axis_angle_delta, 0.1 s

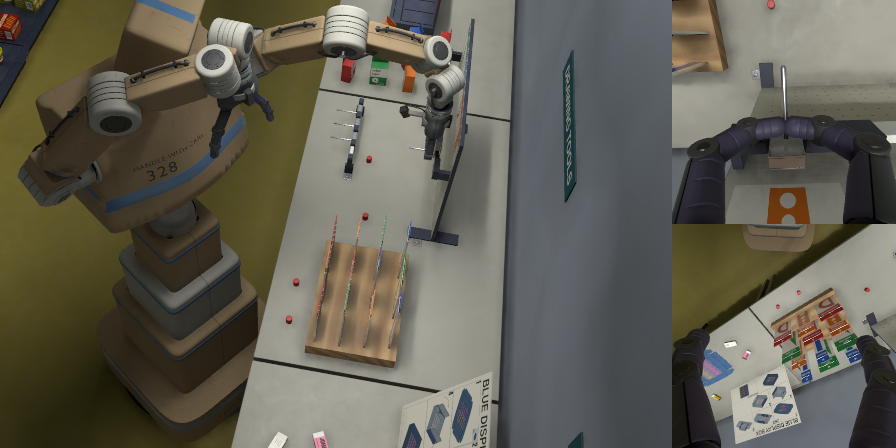R 253 49 538, 9 0 -100, 0 100 0, 126, tips 0 -74 146, 0 74 147. L 427 487 290, -1 0 -100, -59 80 1, 0, tips 0 8 130, 0 -6 131. Base. Camera 1072 -618 1729, -37 45 -82, 70 71 7

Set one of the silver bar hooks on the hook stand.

right position: 0.0 -0.1 0.0
left position: 0.2 0.0 -0.3; rotation: 0.31 -0.94 -0.17 0.3; thumb: 0.0 -1.5 -1.1; index: 0.0 2.3 -1.9
base: 0.0 0.0 0.0
